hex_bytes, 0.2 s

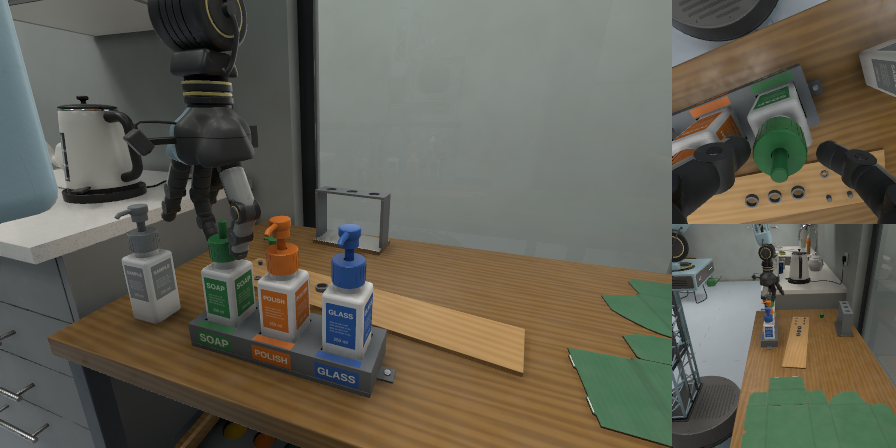R -162 170 451, 0 100 1, -71 -1 70, 54, tips 0 -40 176, 30 123 158, 0 37 178, -30 125 157. Base. Camera 339, 0 32 95, 100 0 0

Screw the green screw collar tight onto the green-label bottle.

80C8007F38038052CCA50800800800800800800800800800800800800800800800
